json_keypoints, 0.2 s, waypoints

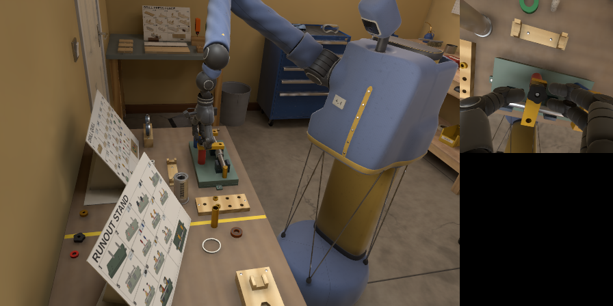R 673 -278 130, 0 -1 -100, -21 -98 1, 38, tips 0 -31 158, 15 30 160, -15 30 160. Base. Camera 1328 717 845, -53 -66 -53, -81 58 8
{"arm": {"points": [672.9, -276.7, 249.7, 679.0, -249.5, 129.4, 666.7, -306.3, 130.0], "thumb": [0.0, -30.8, 158.1], "index": [15.2, 29.7, 160.1], "middle": [-15.2, 30.0, 160.1]}, "base": [0.0, 0.0, 0.000]}

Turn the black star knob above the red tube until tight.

{"arm": {"points": [672.4, -278.4, 250.2, 653.4, -261.3, 130.1, 690.5, -298.0, 130.3], "thumb": [0.0, -27.2, 157.4], "index": [15.2, 26.5, 158.9], "middle": [-15.2, 26.8, 158.9]}, "base": [0.0, 0.0, -0.001]}
